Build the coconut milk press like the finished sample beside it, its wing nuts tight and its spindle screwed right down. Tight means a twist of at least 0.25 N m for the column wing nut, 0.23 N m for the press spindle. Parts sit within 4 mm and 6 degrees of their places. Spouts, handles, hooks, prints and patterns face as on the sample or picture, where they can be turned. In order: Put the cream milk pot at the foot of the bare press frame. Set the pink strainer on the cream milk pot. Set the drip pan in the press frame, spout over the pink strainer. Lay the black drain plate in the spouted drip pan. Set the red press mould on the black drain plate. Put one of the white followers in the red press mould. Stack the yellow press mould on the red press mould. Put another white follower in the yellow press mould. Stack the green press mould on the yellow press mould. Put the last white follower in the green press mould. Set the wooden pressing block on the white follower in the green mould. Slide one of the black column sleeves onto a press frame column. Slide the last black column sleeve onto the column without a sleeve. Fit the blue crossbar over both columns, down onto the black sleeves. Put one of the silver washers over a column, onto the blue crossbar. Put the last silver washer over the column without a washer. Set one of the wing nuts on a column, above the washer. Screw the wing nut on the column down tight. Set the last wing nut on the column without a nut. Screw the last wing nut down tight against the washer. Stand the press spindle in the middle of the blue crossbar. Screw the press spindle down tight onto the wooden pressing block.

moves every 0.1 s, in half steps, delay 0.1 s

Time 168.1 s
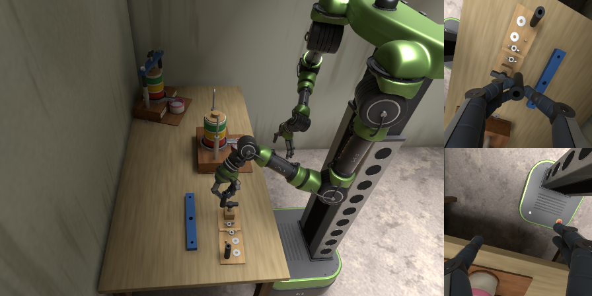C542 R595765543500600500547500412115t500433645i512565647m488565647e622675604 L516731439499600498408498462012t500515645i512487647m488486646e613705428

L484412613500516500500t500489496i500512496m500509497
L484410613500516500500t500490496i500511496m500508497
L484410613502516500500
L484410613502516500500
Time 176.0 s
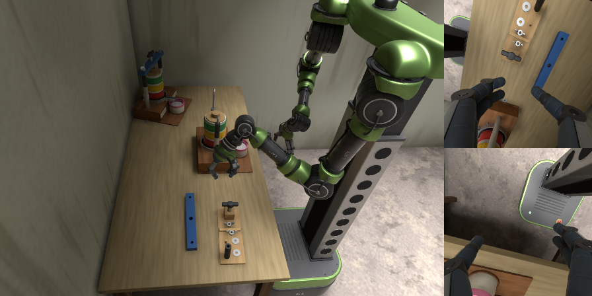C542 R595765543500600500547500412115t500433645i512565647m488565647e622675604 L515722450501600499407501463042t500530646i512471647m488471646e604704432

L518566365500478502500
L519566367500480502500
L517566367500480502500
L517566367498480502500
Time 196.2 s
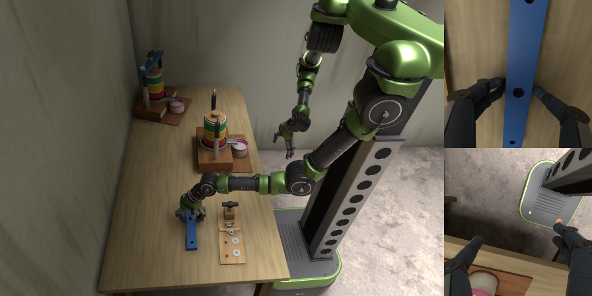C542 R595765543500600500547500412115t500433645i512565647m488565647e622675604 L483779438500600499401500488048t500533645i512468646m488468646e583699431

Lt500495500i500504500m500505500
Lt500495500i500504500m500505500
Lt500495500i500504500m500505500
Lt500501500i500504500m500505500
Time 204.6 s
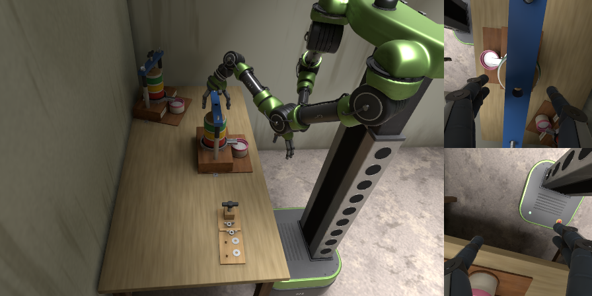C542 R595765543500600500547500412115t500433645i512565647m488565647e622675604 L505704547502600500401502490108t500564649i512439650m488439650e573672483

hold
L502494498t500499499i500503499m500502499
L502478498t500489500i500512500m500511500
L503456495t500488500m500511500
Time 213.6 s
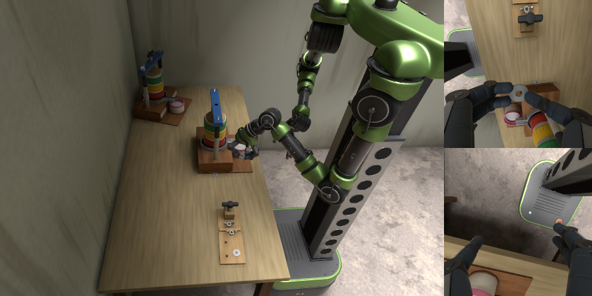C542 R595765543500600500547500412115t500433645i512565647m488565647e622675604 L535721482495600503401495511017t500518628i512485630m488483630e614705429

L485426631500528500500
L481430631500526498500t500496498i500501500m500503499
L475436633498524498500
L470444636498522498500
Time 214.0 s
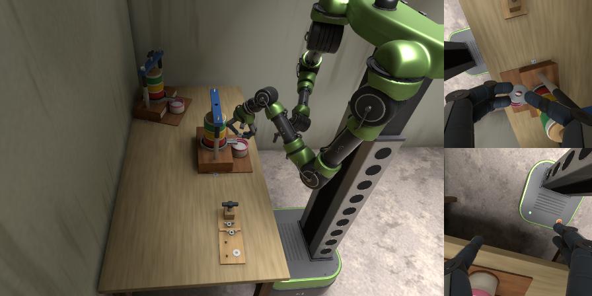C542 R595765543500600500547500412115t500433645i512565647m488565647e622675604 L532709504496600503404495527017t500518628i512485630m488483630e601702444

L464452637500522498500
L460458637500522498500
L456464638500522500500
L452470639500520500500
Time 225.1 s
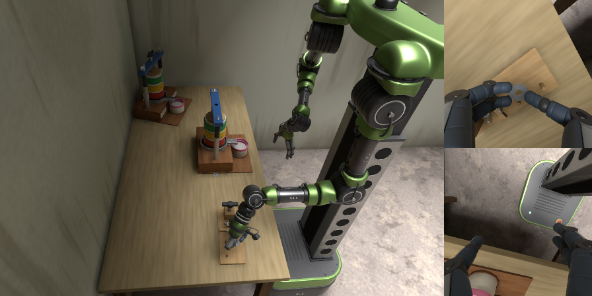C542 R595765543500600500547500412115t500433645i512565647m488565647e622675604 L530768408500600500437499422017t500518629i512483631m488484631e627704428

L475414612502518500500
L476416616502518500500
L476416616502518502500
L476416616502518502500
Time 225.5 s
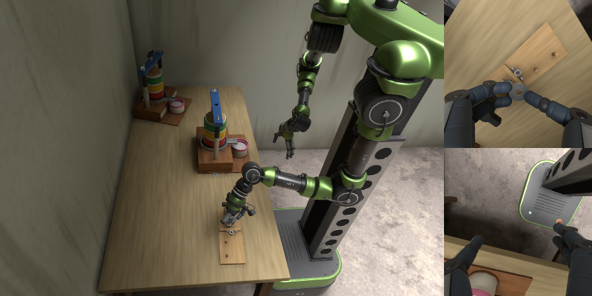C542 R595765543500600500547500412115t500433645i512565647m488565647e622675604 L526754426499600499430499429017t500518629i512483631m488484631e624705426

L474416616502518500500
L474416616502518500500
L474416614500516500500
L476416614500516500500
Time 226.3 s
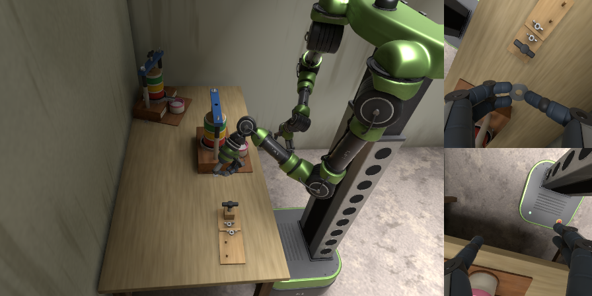C542 R595765543500600500547500412115t500433645i512565647m488565647e622675604 L517727463498600499418498443017t500518629i512483631m488484631e603704435

L475412612502514500500
L477412612502514500500
L479410611502514500500
L481410609502514500500
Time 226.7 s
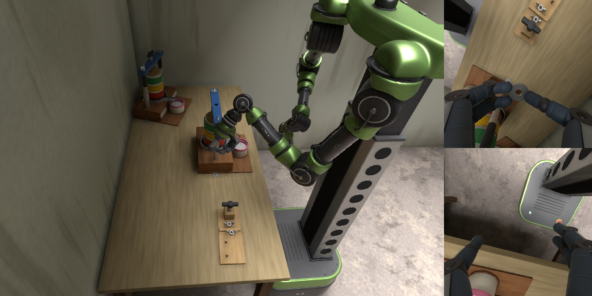C542 R595765543500600500547500412115t500433645i512565647m488565647e622675604 L513714481498600500414499449017t500518629i512483631m488484631e591699446

L481408611502512502500
L481410611502512502500
L480424617502512502500
L480446624502510500500
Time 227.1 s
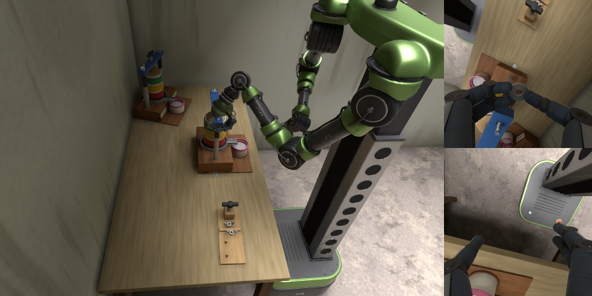C542 R595765543500600500547500412115t500433645i512565647m488565647e622675604 L510700499498600501410499456017t500518629i512483631m488484631e580692459

L482472617500508498500
L485496596
L491508565500502498500
L496510533
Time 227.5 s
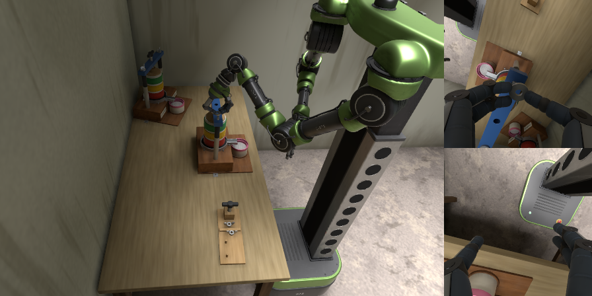C542 R595765543500600500547500412115t500433645i512565647m488565647e622675604 L506693518499600500408499460017t500518629i512483631m488484631e574682471

hold
hold
hold
hold
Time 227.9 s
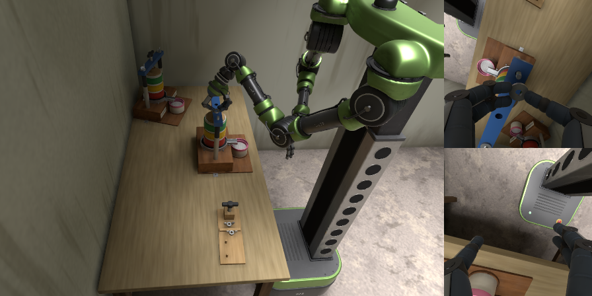C542 R595765543500600500547500412115t500433645i512565647m488565647e622675604 L505695522500600500408500460017t500518629i512483631m488484631e573680474

hold
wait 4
L511500484
L519504472
L521510468
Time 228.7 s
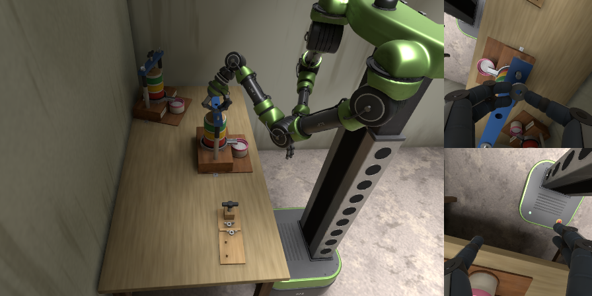C542 R595765543500600500547500412115t500433645i512565647m488565647e622675604 L506695522500600500408500460017t500518629i512483631m488484631e574681473

L516514475
L510516486
L505518493
L504520497
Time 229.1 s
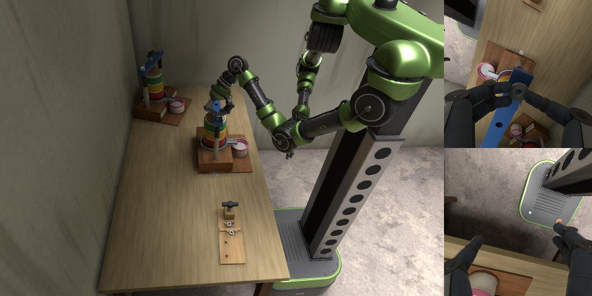C542 R595765543500600500547500412115t500433645i512565647m488565647e622675604 L508697518500600501408500460017t500518629i512483631m488484631e576684470

L504522497
L504522497
L504526497
hold
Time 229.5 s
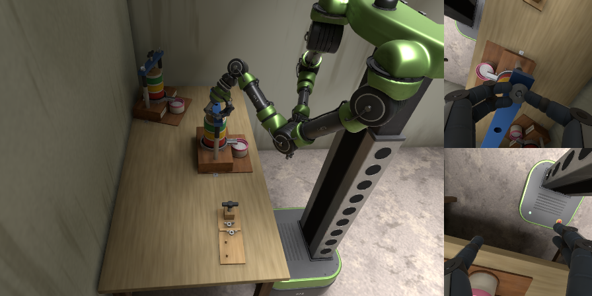C542 R595765543500600500547500412115t500433645i512565647m488565647e622675604 L508700518499600501408500460015t500518629i512484630m488486630e577685469

Li500501500
L504504497
hold
hold
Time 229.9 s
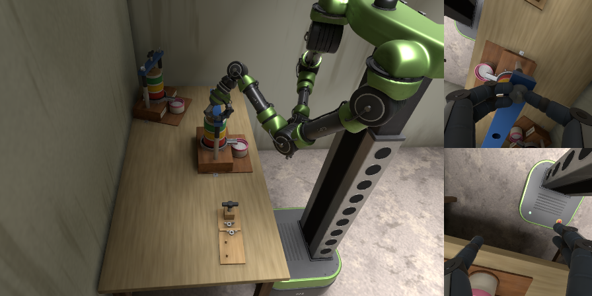C542 R595765543500600500547500412115t500433645i512565647m488565647e622675604 L508702518500600500408500460015t500518629i512485630m488485630e577686469

hold
Lt500498499m500501500
L504498497500498500500t500499500i500501500m500501500
Lt500502500i500498500m500498500
L504494497t500503500i500497500m500497500
L502484498500500500500t500504500i500495500m500495500
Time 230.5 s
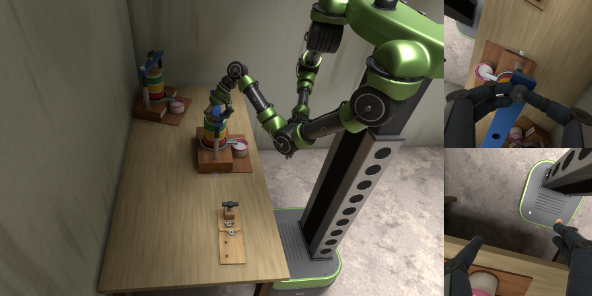C542 R595765543500600500547500412115t500433645i512565647m488565647e622675604 L508702518500600500408500460016t500518629i512485630m488485630e577686469

L502470498500502500500t500506500i500492500m500492500
L502446498
L503430493
L507440484
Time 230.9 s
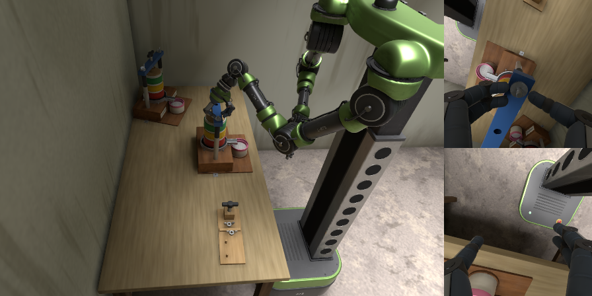C542 R595765543500600500547500412115t500433645i512565647m488565647e622675604 L508699518500600500408500460029t500524629i512478630m488478630e576684470

L510466474
L510488476
hold
L505498493
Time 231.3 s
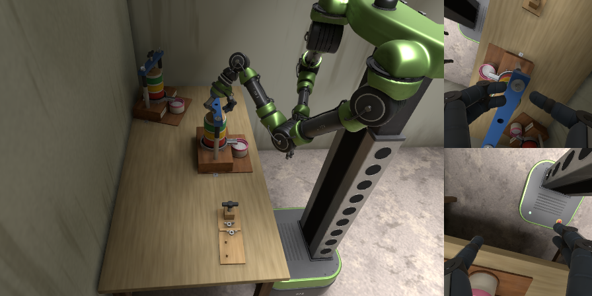C542 R595765543500600500547500412115t500433645i512565647m488565647e622675604 L509692515500600500408500460032t500525629i512476630m488476630e575684470

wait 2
Lt500501501i500499501m500499501
Lt500507507i500494506m500494506
Lt500522516i500479515m500479515
Lt500538516i500462516m500462516
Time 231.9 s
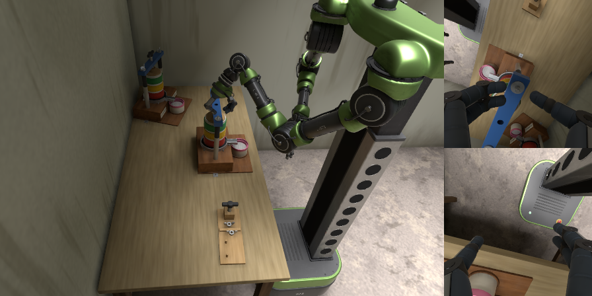C542 R595765543500600500547500412115t500433645i512565647m488565647e622675604 L509692514500600500408500460036t500527631i512474632m488474632e575684470

Lt500538509i500459509m500459509
Lt500525502
Lt500514499i500487499m500487499
Li500496499
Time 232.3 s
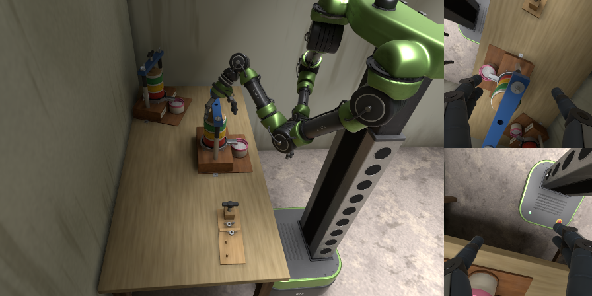C542 R595765543500600500547500412115t500433645i512565647m488565647e622675604 L509692514500600500408500460121t500569647i512430647m488430647e575684470

hold
L503502495t500496500i500504500m500504500
L505512485t500488500i500512500m500512500
L510526468i500512500
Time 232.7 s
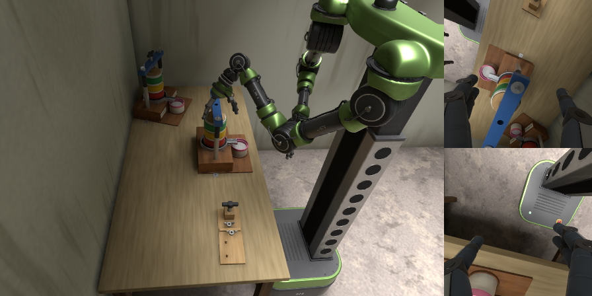C542 R595765543500600500547500412115t500433645i512565647m488565647e622675604 L509692514500600500408500460126t500572646i512429647m488429647e576684470

L518548442500496500500t500490499i500511499m500510499
L524566418t500498500i500499500m500499500
L529580403500492502500t500496500i500503500m500503500
L532586397502492502500i500504500m500503500
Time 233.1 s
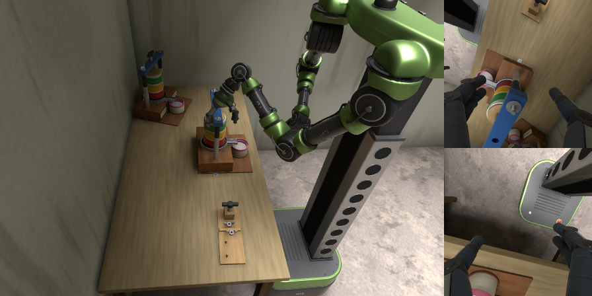C542 R595765543500600500547500412115t500433645i512565647m488565647e622675604 L512700505500600500409500459106t500562646i512439647m488438647e579689464

L536586394502490500500i500504500m500504500
L536586394500488498500t500497500i500503500m500504500
L538584394500484498500m500501500
L539582391500480498500m500502500
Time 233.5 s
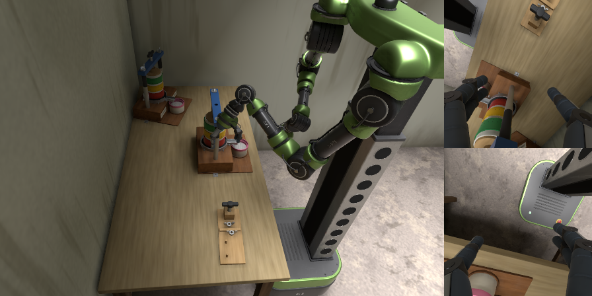C542 R595765543500600500547500412115t500433645i512565647m488565647e622675604 L517714489500600501411501454098t500558646i512443647m488443647e590698450

L541582391500478498500t500498500i500502500
L543582391498476500500t500500499i500501500
L542584393498476502500t500498500i500502500m500502500
L542584393498474502500t500501500i500499500m500501500
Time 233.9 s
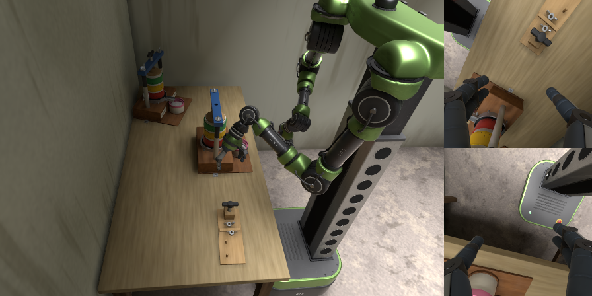C542 R595765543500600500547500412115t500433645i512565647m488565647e622675604 L523727472501600501418501443095t500556646i512445647m488444647e602703438

L538586396498474502500
L536590396498474502500t500501500i500499500
L535594398498474502500
L535596400498474500500
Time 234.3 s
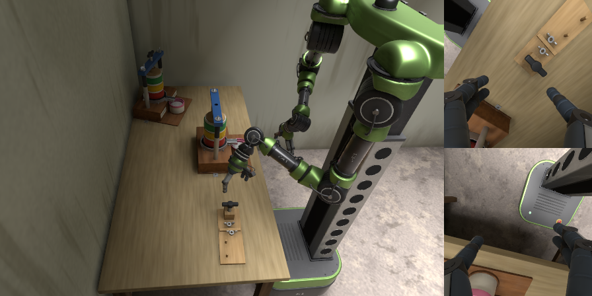C542 R595765543500600500547500412115t500433645i512565647m488565647e622675604 L529741455499600500426500432095t500557646i512444647m488445647e615705428

L533598403500474500500
L530594407500474500500
L527582422500478500500
L520562442500484500500
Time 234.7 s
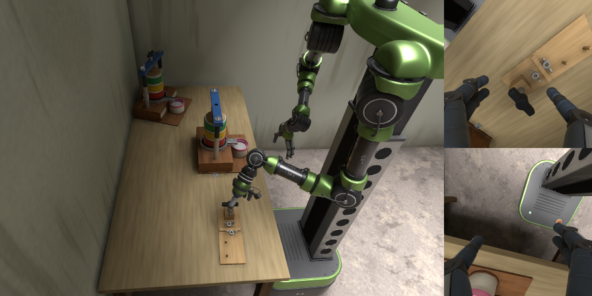C542 R595765543500600500547500412115t500433645i512565647m488565647e622675604 L534757440500600500437500422095t500557646i512444647m488445647e625705424

L512536463500490500500
hold
L503506493
hold
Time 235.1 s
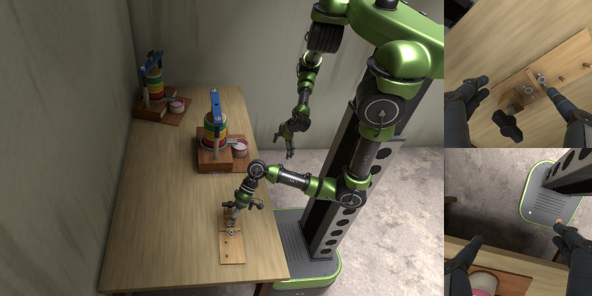C542 R595765543500600500547500412115t500433645i512565647m488565647e622675604 L535763434500600501442500419095t500557646i512444647m488445647e629704424

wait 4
L500500500
hold
hold
L498516500
L498532500498500498500
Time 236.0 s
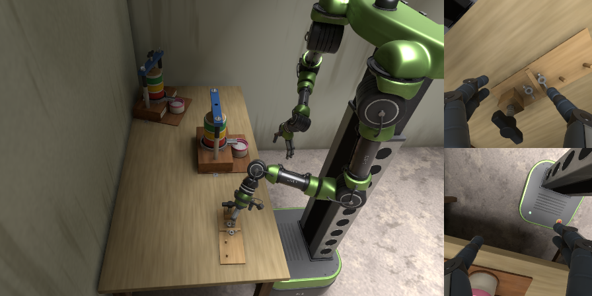C542 R595765543500600500547500412115t500433645i512565647m488565647e622675604 L535763434500600500442500419095t500557646i512444647m488445647e628704424

L498546500
L500550500
L502544500500500500500
L502534500
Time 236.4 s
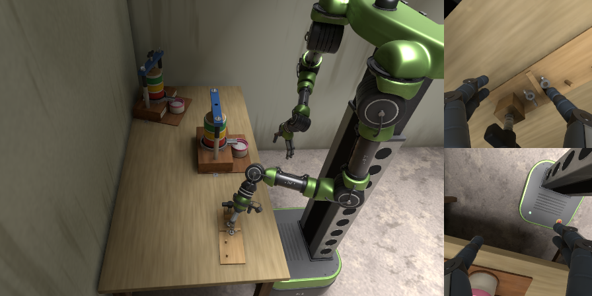C542 R595765543500600500547500412115t500433645i512565647m488565647e622675604 L535770434501600499442500419095t500557646i512444647m488445647e627704424

L502526500
L502522498
L501514494
L502508487
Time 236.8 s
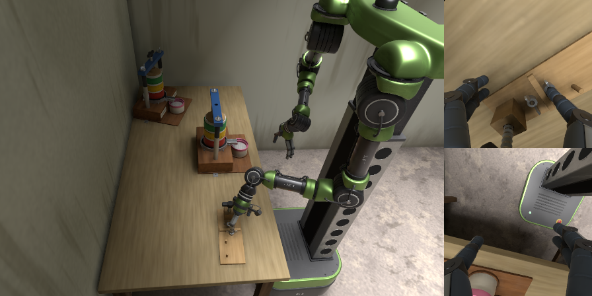C542 R595765543500600500547500412115t500433645i512565647m488565647e622675604 L535775434500600499442500419095t500557646i512444647m488445647e627704424

L503504481
L504504477
L506504475
L506502475
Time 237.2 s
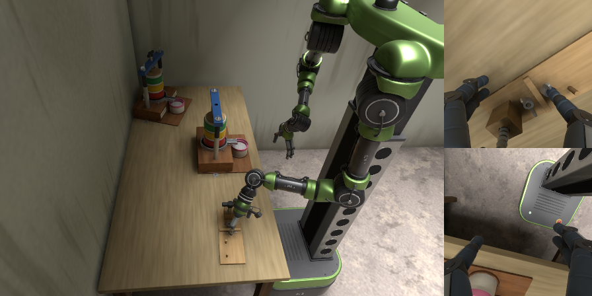C542 R595765543500600500547500412115t500433645i512565647m488565647e622675604 L535775432500600499442499419095t500557646i512444647m488445647e627704424

L506502475
L504500477
L503492483
L501484492
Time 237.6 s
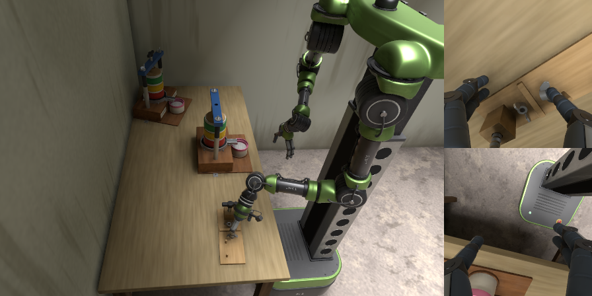C542 R595765543500600500547500412115t500433645i512565647m488565647e622675604 L536775428500600500442500419095t500557646i512444647m488445647e629704424

L501478496
L500478500
L502482500
hold
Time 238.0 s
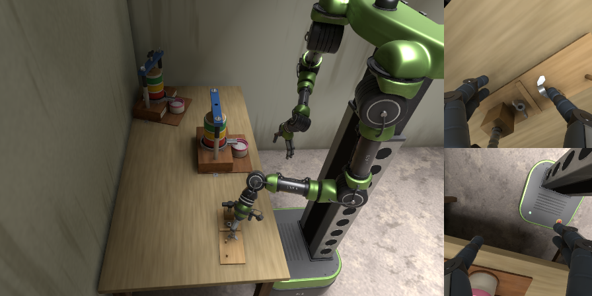C542 R595765543500600500547500412115t500433645i512565647m488565647e622675604 L536772428500600500442500419095t500557646i512444647m488445647e629704424

hold
hold
hold
L502492487500494502500t500492500i500508500m500508500
L501484473500486502500t500489500i500511500m500511500
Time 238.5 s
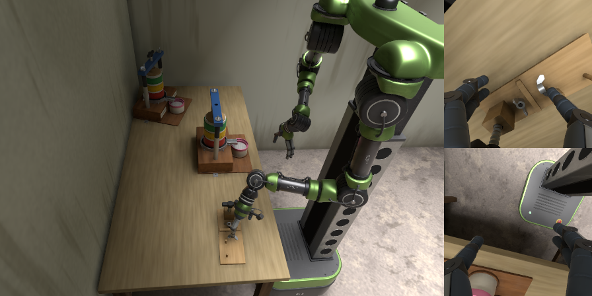C542 R595765543500600500547500412115t500433645i512565647m488565647e622675604 L536771428500600500442500419095t500557646i512445647m488445647e630704424

L498476458500472502500t500489500i500511500m500511500
L493472450500462500500t500489500i500512500m500511500
L485474452500454500500t500488500i500512500m500512500
L478478457500452500500t500488500i500512500m500512500
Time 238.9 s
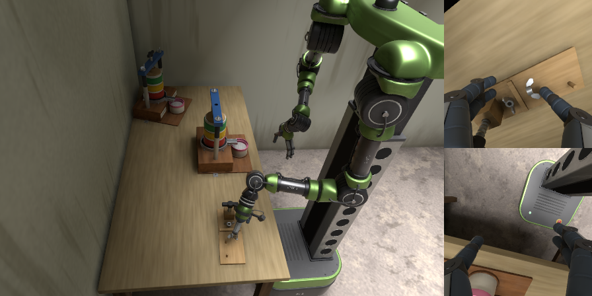C542 R595765543500600500547500412115t500433645i512565647m488565647e622675604 L535768422499600500455500411067t500543646i512459647m488459647e629704425

L476482468500450500500t500488500i500512500m500512500
L474486478502450498500t500488500i500512500m500512500
L475488486500450498500t500487500i500512500m500513500
L475488494500452500500t500497499i500503499m500503499
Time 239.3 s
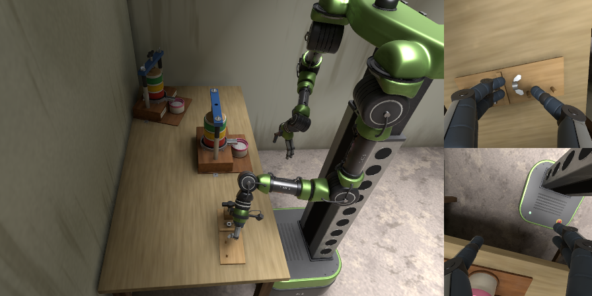C542 R595765543500600500547500412115t500433645i512565647m488565647e622675604 L531765417500600500481500402038t500528646i512473647m488473647e622705427

L479490498498460500500t500494498i500505499m500505499
L486492501500468500500t500499500i500501500m500501500
L492496499t500495500i500503500m500504500
L496498499500490500500t500494499i500505499m500505499
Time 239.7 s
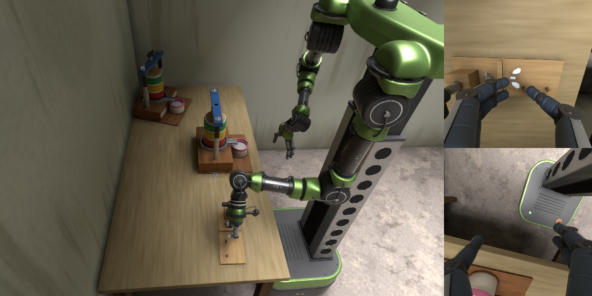C542 R595765543500600500547500412115t500433645i512565647m488565647e622675604 L528763416500600500502500400027t500522645i512478646m488478646e614705427

Lt500500501i500501500m500501500
Lt500498499i500503499m500503499
Lt500502501i500500501m500499501
hold
L502500500500498500500
L500502500500492500500
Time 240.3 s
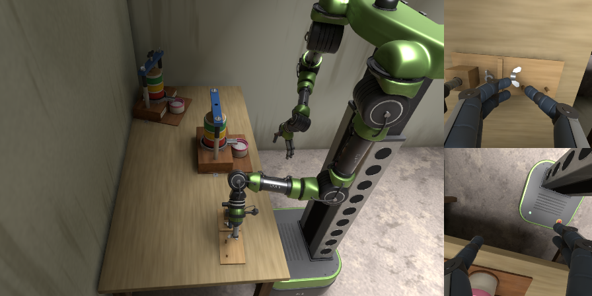C542 R595765543500600500547500412115t500433645i512565647m488565647e622675604 L527763416500600500505500400022t500520645i512480646m488480647e613705427

L498506500500484500500
L494510501500472500500
L492514499500464500500
L490518500500458500500
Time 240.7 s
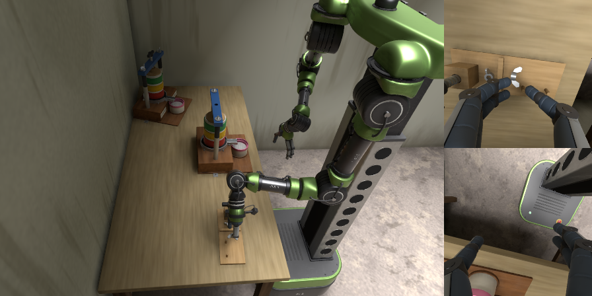C542 R595765543500600500547500412115t500433645i512565647m488565647e622675604 L527764416500600500512500401023t500520646i512480647m488480647e611705427

L492526499500458500500
L490534500500462500500
L494542499500470500500
L496546501
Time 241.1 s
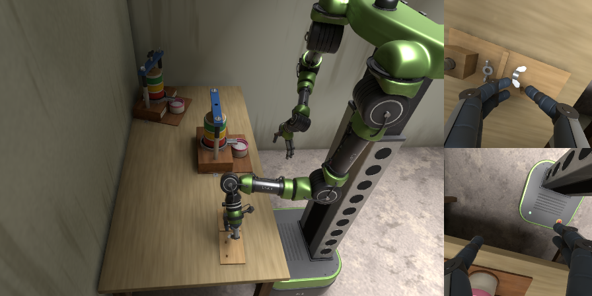C542 R595765543500600500547500412115t500433645i512565647m488565647e622675604 L525768417500600500534500406023t500520646i512480647m488480647e605704428

L500544500
L502536500
L502524500
hold
